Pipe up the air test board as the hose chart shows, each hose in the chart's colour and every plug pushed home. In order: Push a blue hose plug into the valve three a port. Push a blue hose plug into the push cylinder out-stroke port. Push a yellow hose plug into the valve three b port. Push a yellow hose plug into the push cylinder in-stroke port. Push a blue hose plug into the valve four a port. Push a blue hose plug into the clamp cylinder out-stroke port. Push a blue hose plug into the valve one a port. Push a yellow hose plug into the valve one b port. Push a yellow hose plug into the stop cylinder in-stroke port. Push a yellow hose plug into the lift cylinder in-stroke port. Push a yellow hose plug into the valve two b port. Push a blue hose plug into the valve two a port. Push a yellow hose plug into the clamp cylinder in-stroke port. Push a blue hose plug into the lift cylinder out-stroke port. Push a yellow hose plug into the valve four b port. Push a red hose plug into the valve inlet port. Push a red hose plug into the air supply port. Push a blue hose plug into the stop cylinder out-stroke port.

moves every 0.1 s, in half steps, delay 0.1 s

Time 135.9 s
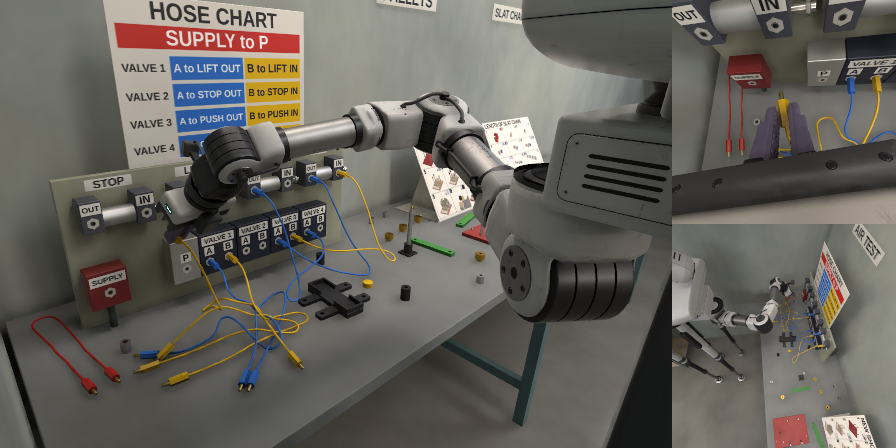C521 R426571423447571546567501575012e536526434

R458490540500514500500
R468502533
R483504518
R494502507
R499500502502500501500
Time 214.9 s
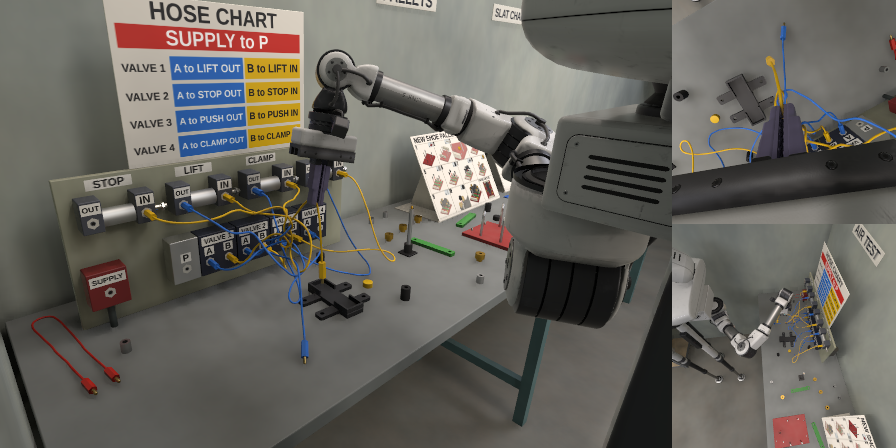C521 R491564435486598486414481453003e583536438

hold
hold
hold
hold
hold
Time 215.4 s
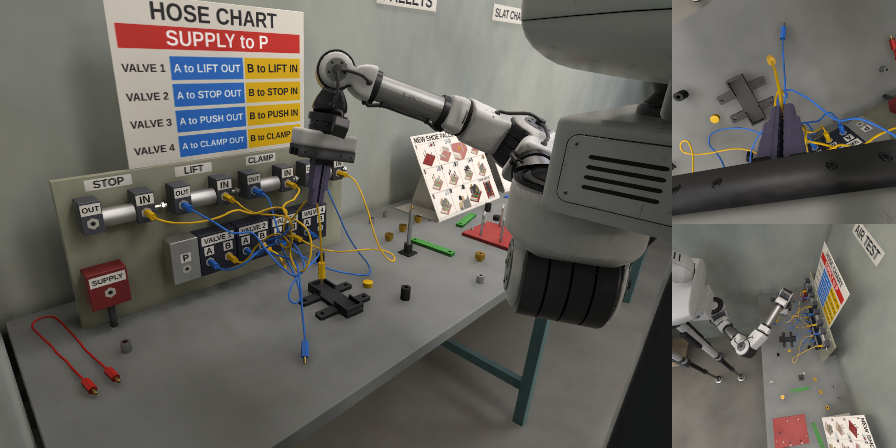C521 R491564435486598486414481453003e584536438

hold
hold
hold
hold
hold
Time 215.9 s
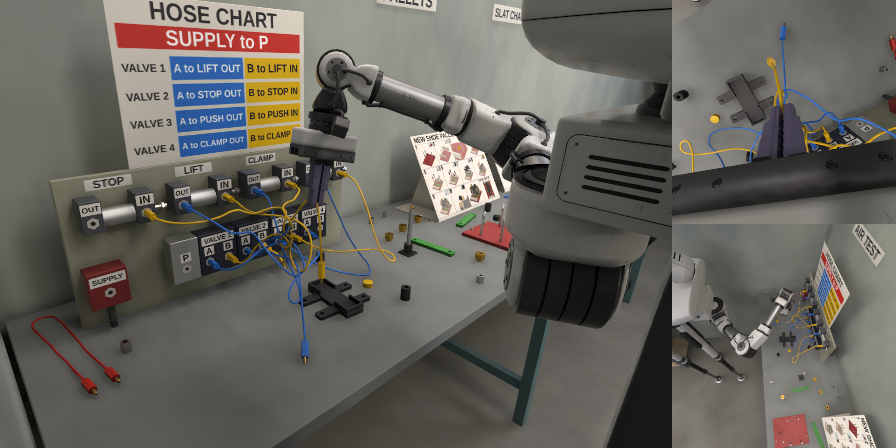C521 R491564435486598486414481453003e584536438

hold
hold
hold
hold
hold
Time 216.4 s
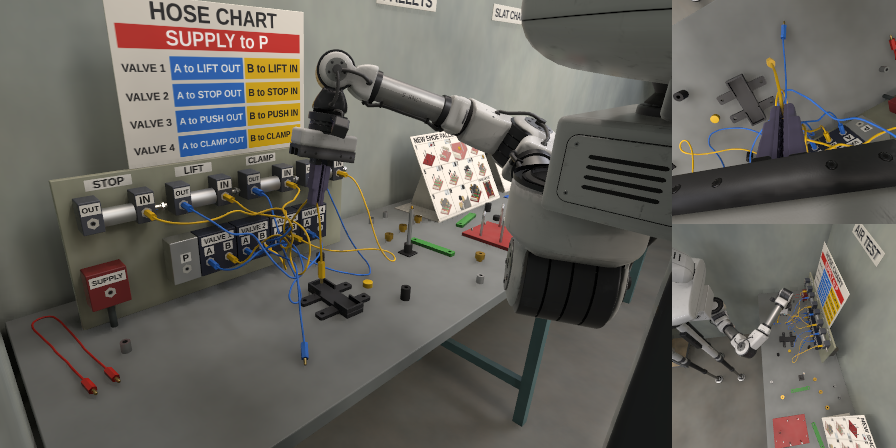C521 R491564435486598486414481453003e584536438

hold
hold
hold
hold
hold
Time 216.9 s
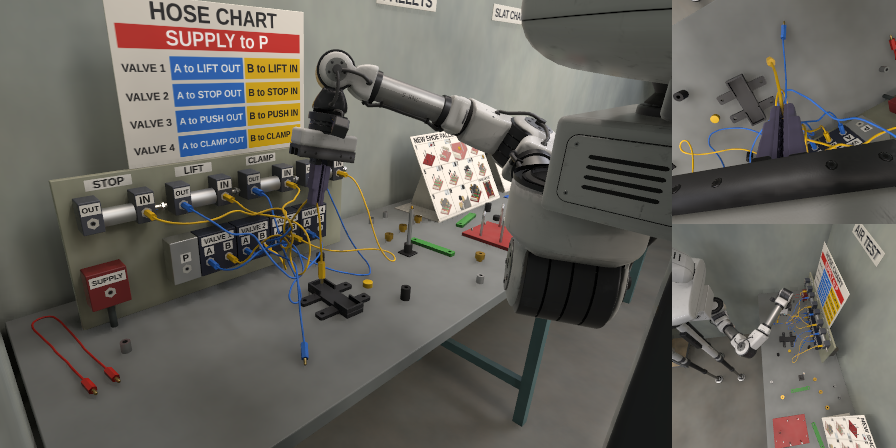C521 R491564435486598486414481453003e584536438

hold
R506512493
R510528486
R516550478
R521564475
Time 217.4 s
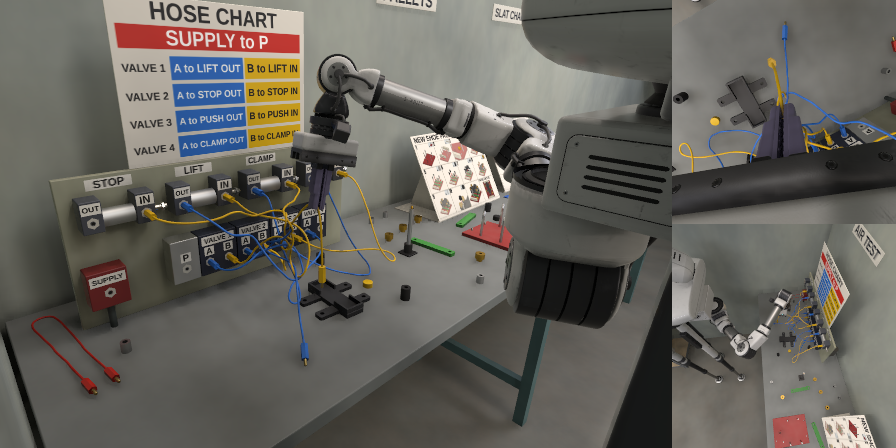C521 R491567433486598486414481453003e585538438

R519564476
R513556483
R508550488
R506548493
R504546495
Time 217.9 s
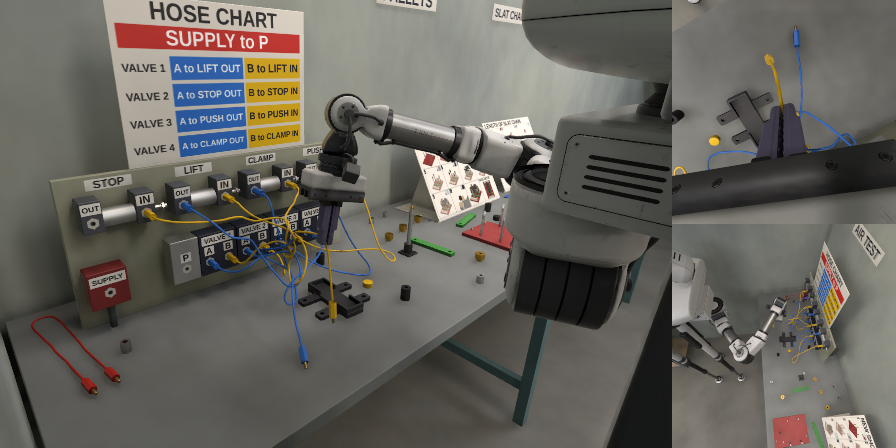C521 R495582428486598486414481453003e591546438

R501546496
R492542506
R483538516
R477532523
R474530526
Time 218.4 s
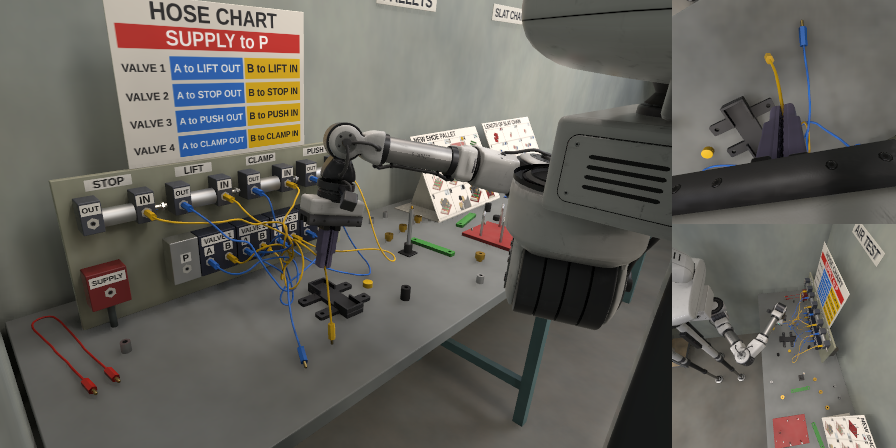C521 R494593429486598486414481453003e591552438

R477526523
R481520518
R489510511
hold
hold
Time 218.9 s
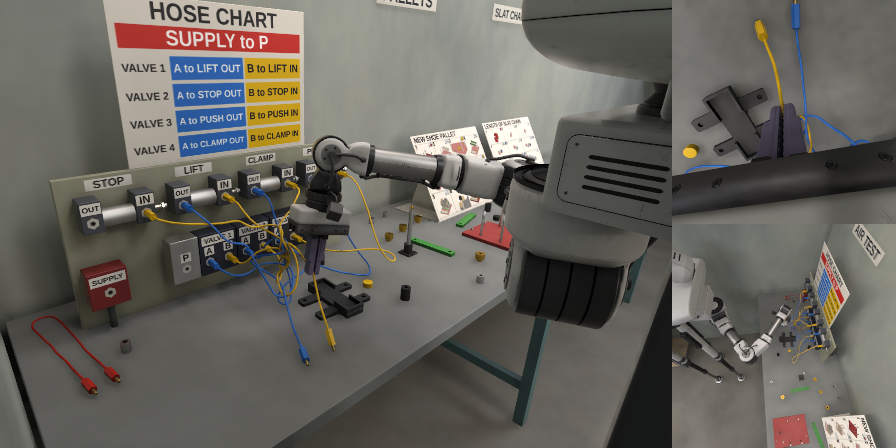C521 R489599434486598486414481453003e586555440

hold
R500500500500500500521
hold
hold
hold
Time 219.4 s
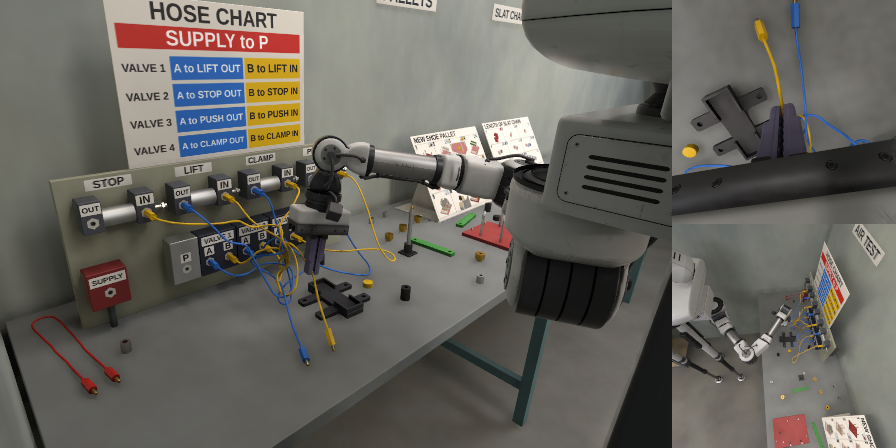C521 R489599434486598486414481453003e586555440

hold
hold
hold
hold
hold
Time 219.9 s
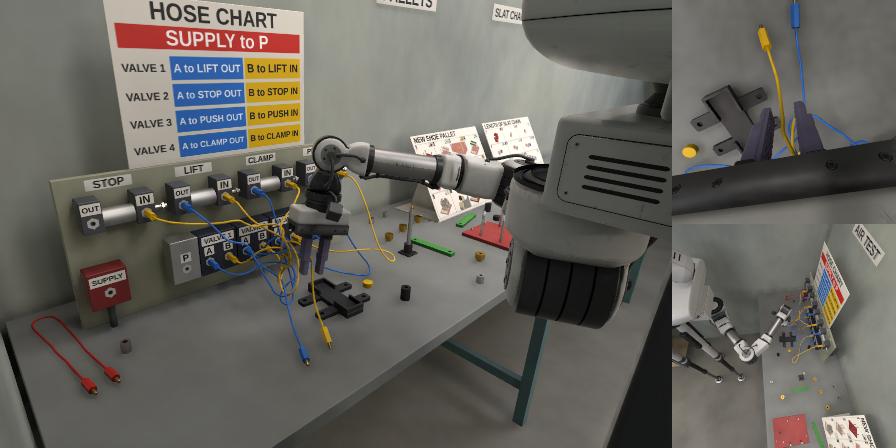C521 R489599434486598486414481453024e586555440

hold
R505490497
R509480488500500500509
R519482468504508495500
R526494449507516489500
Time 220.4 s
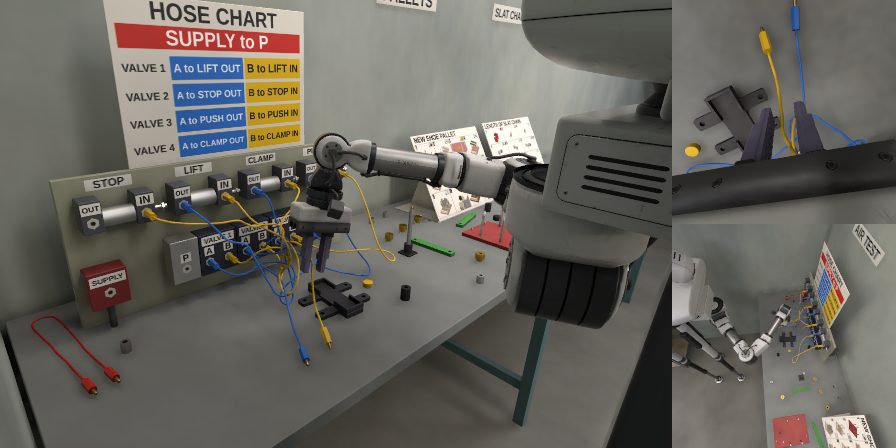C521 R490597433486598486414481453024e587554439

R530510436509524484500
R531524432509526482500
R527538437509524484500
R522544450506520487500
R512542470503512490500
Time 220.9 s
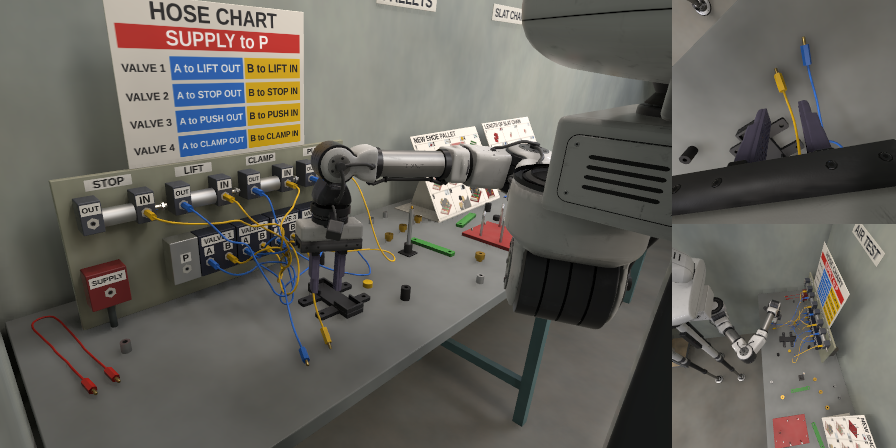C521 R497601418497600495405496470033e587547439

R505532489501504496500
R501518498
hold
hold
hold
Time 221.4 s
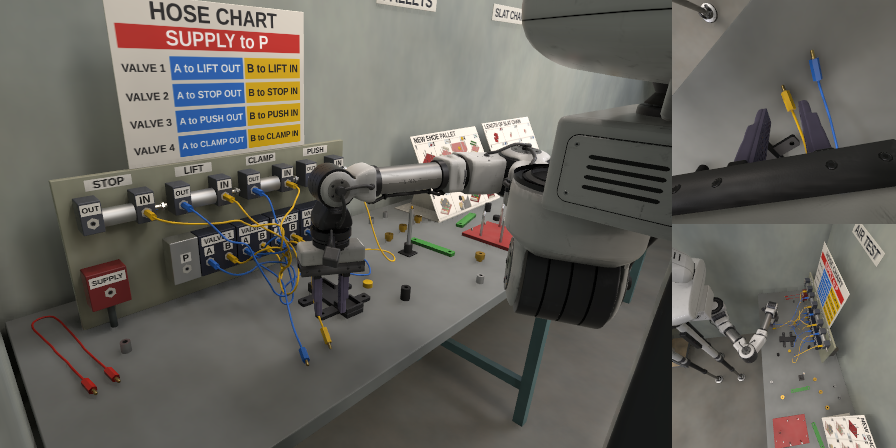C521 R498608414500600497403500475033e585549440

R495502509492498498500
R491504518485496496500
R488506522481496495500
R489504518483496495500
R493502511490496497500
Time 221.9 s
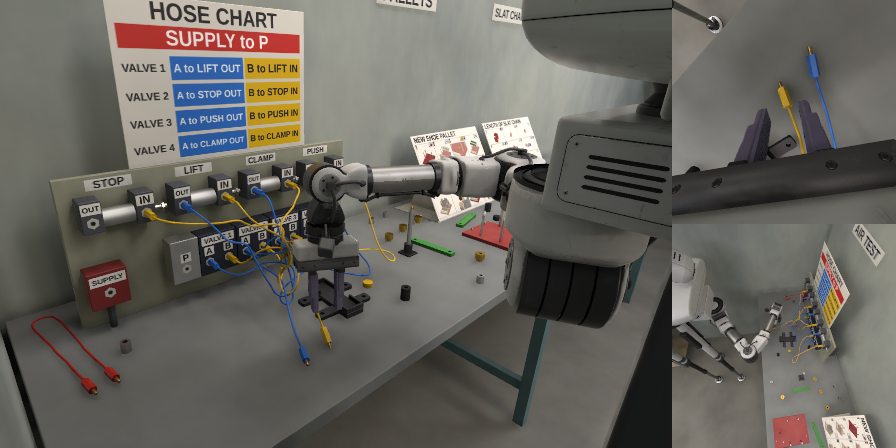C521 R496609417503599486404500473033e584551440

hold
hold
hold
R501510498
R503522497
R503530497501500498500
